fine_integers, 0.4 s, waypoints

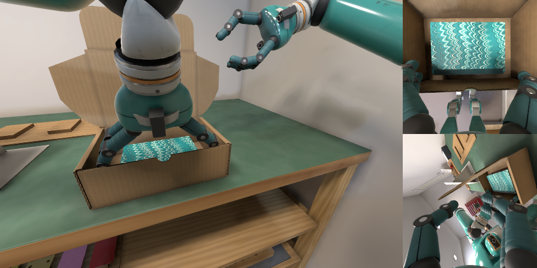R 540 -220 1087, 9 93 -37, -46 -29 -84, 43, tips 0 -30 146, 12 29 146, -12 30 147. L 437 -46 908, 42 -4 -91, -7 -100 1, 126, tips 0 94 133, 12 -92 135, -12 -92 135. Base. Head -20 25. Camera 195 -31 1060, 85 -31 -42, -34 -94 0
53992,-21952,108686,-18817,5257,2250,4289,0,-3041,14580,1151,2937,14641,-1152,2979,14683,43696,-4620,90823,30470,-1124,6646,12610,0,9351,13340,1151,-9208,13478,-1152,-9177,13490,0,0,0,-3436,4367

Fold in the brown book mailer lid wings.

55796,-20234,110085,-16250,6629,3936,4271,0,-2994,14594,1151,2904,14639,-1151,2993,14680,43699,-4622,90831,30471,-1122,6641,12610,0,9375,13311,1151,-9153,13457,-1151,-9170,13499,5,1,2,-3434,4367
